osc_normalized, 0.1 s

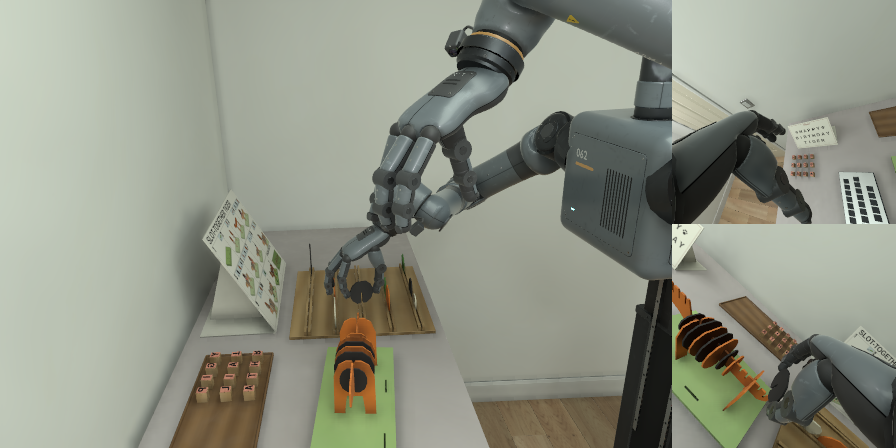R 545 -146 193, 0 0 -100, 100 1 0, 64, tips 17 15 124, 26 78 125, 6 113 124, -18 106 120. L 539 333 533, 0 0 -100, -91 -42 0, 96, tips 17 13 122, 29 -106 123, 6 -107 125, -18 -107 121. Base. Camera 686 844 701, -9 -94 -34, -99 11 -4

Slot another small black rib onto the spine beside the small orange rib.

[0.020, 0.061, -0.007, 0.002, 0.003, -0.120, -0.25, 0.000, 0.000, 0.000, 0.000, 0.000, 0.000, 0.000, 0.000, 0.000, 0.000, 0.000, 0.000, 0.000, 0.000, 0.000, 0.000, 0.000, 0.000, -1.00, 0.000, 0.000, 0.000, 0.000, 0.000, 0.000, 0.000, 0.000, 0.000, 0.000, 0.000, 0.000, 0.000, 0.000, 0.000]
